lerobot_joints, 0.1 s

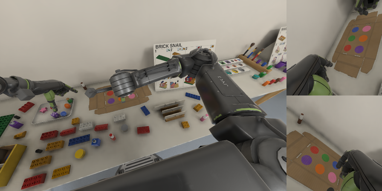R joints 90 19 -90 121 48 -96 96, 429 10 132, 9 1 -100, 99 6 9, 30, tips 16 15 109, 16 77 108, 6 44 74, -10 40 67, -21 39 59. L joints 40 54 -17 117 73 -89 3, 451 266 152, -1 1 -100, -81 58 1, 72, tips 15 12 123, 16 -105 124, 6 -43 75, -10 -40 67, -21 -39 60. Torso joints 337. Base. Head -15 51. Camera 96 -18 520, 60 -16 -78, -26 -97 0
{"right_j1.pos": 90.0, "right_j2.pos": 19.3, "right_j3.pos": -89.6, "right_j4.pos": 120.9, "right_j5.pos": 48.1, "right_j6.pos": -95.6, "right_j7.pos": 96.1, "right_grip.pos": 32, "right_thumb_x.pos": 15.7, "right_thumb_y.pos": 15.3, "right_thumb_z.pos": 109.1, "right_index_x.pos": 16.0, "right_index_y.pos": 77.2, "right_index_z.pos": 107.5, "right_middle_x.pos": 5.9, "right_middle_y.pos": 44.0, "right_middle_z.pos": 74.3, "right_ring_x.pos": -9.9, "right_ring_y.pos": 39.9, "right_ring_z.pos": 66.6, "right_little_x.pos": -21.2, "right_little_y.pos": 39.4, "right_little_z.pos": 59.3, "left_j1.pos": 40.1, "left_j2.pos": 54.4, "left_j3.pos": -17.2, "left_j4.pos": 116.5, "left_j5.pos": 72.6, "left_j6.pos": -89.5, "left_j7.pos": 3.1, "left_grip.pos": 75, "left_thumb_x.pos": 15.1, "left_thumb_y.pos": 12.3, "left_thumb_z.pos": 123.0, "left_index_x.pos": 15.6, "left_index_y.pos": -105.5, "left_index_z.pos": 123.8, "left_middle_x.pos": 6.2, "left_middle_y.pos": -43.5, "left_middle_z.pos": 74.6, "left_ring_x.pos": -10.2, "left_ring_y.pos": -40.2, "left_ring_z.pos": 66.6, "left_little_x.pos": -21.3, "left_little_y.pos": -39.4, "left_little_z.pos": 59.6, "t1.pos": 337.4, "forward.pos": 0.0, "left.pos": 0.0, "turn_left.pos": 0.0, "pan.pos": -15.1, "tilt.pos": 51.2}

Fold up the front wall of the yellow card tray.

{"right_j1.pos": 88.9, "right_j2.pos": 22.2, "right_j3.pos": -91.8, "right_j4.pos": 122.4, "right_j5.pos": 46.0, "right_j6.pos": -93.4, "right_j7.pos": 96.2, "right_grip.pos": 28, "right_thumb_x.pos": 15.7, "right_thumb_y.pos": 16.3, "right_thumb_z.pos": 107.1, "right_index_x.pos": 16.0, "right_index_y.pos": 78.2, "right_index_z.pos": 107.5, "right_middle_x.pos": 5.9, "right_middle_y.pos": 43.0, "right_middle_z.pos": 74.3, "right_ring_x.pos": -9.9, "right_ring_y.pos": 39.9, "right_ring_z.pos": 65.6, "right_little_x.pos": -21.2, "right_little_y.pos": 38.4, "right_little_z.pos": 59.3, "left_j1.pos": 44.6, "left_j2.pos": 47.6, "left_j3.pos": -23.2, "left_j4.pos": 112.6, "left_j5.pos": 71.7, "left_j6.pos": -89.8, "left_j7.pos": -2.6, "left_grip.pos": 74, "left_thumb_x.pos": 15.0, "left_thumb_y.pos": 12.0, "left_thumb_z.pos": 123.1, "left_index_x.pos": 15.7, "left_index_y.pos": -105.7, "left_index_z.pos": 124.2, "left_middle_x.pos": 6.6, "left_middle_y.pos": -43.2, "left_middle_z.pos": 75.1, "left_ring_x.pos": -10.2, "left_ring_y.pos": -40.4, "left_ring_z.pos": 66.5, "left_little_x.pos": -21.0, "left_little_y.pos": -39.4, "left_little_z.pos": 59.7, "t1.pos": 337.1, "forward.pos": 0.1, "left.pos": 0.0, "turn_left.pos": 0.0, "pan.pos": -15.1, "tilt.pos": 51.2}
